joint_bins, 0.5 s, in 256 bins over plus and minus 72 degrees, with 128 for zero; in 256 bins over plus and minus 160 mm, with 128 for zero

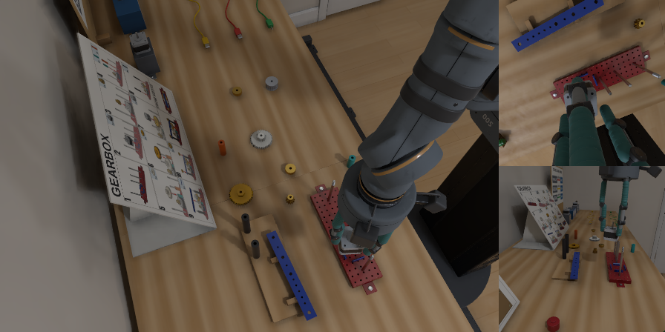R joints 21 -49 23 135 -7 26 1, 438 63 156, 0 -1 -100, 35 -94 0, 51. Torso joints 824. Base. Camera 666 251 868, -12 -48 -87, -95 32 -5

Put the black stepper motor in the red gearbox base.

139 111 124 134 129 126 117 84 129 128 128 128
